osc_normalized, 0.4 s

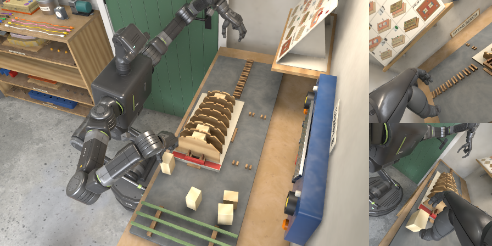R 378 -276 145, -1 0 -100, -2 100 0, 67, tips 15 5 125, 24 88 126, 7 88 125, -10 40 66, -22 39 60. L 452 399 242, -2 3 -100, -100 0 2, 62, tips 15 -8 124, 24 -85 126, 7 -85 126, -10 -40 66, -21 -39 59. Base. Camera 755 -819 1071, -30 58 -76, 92 37 -8

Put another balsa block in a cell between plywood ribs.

[0.000, 0.000, -0.077, 0.000, 0.000, 0.000, -0.40, 0.000, 0.000, 0.000, 0.000, 0.000, 0.000, 0.000, 0.000, 0.000, 0.000, 0.000, 0.000, 0.000, 0.000, 0.000, 0.000, 0.000, 0.000, 0.000, 0.000, 0.000, -0.30, 0.000, 0.000, 0.000, 0.000, 0.000, 0.000, 0.000, 0.000, 0.000, 0.000, 0.000, 0.000, 0.000, 0.000, 0.000, 0.000, 0.000, 0.000]
